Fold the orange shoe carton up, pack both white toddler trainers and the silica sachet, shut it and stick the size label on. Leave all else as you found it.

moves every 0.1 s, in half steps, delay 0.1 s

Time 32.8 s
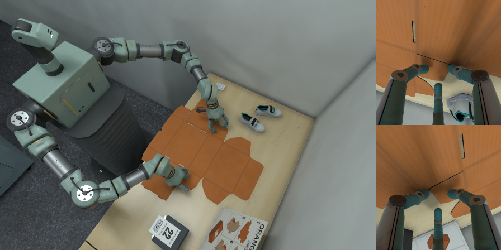C562 R483772312536593491593465507044t500470646i526515646m474515646e401702286 L531772390525593472480534592044t500530646i526485647m474485647e479709466

R502484494503488497500 L486472491503504503500t500508501i505497500m495497500
R506470489506474496500 L473448482508508507500t500510501
R509470488512458491500e478496477 L441446464514518514500t500509500
R505478491514446490500t500501500 L407466447522526521500t500501500
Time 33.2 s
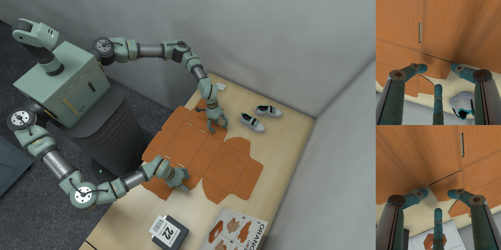C562 R484770311538592498591463517046t500468647i526515646m474515646e398701284 L527767387520594474483529594057t500539647i530482647m470482647e480706464

R502488494515438488500t500502499 L383488436526532527500t500497500
R501494498515434488500 L375498433528532527500t500496500
R503496499517434489500 L390518441525528526500
R502496501517438489500 L409534452520522520500
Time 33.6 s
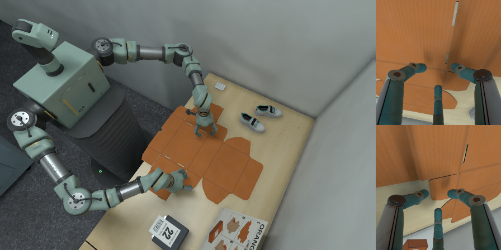C562 R485769311540589521578455544044t500470646i526515646m474515646e394705281 L507767377502599487497513599056t500536647i531482647m469482647e483704452

R500496500512456490500 L443532471512514513500
R499496502 L469518486506508506500
R497496501501490496500
hold
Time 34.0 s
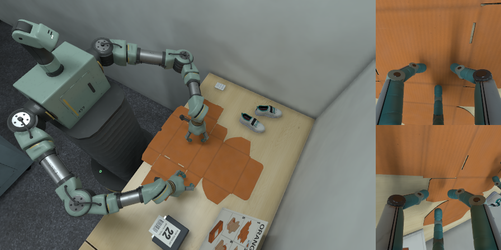C562 R486768312539586533566449555044t500470646i526515646m474515646e393708281 L500771373496600492503508600056t500536647i531482647m469482647e483706446

hold
hold
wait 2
R500498500 L498496499
hold
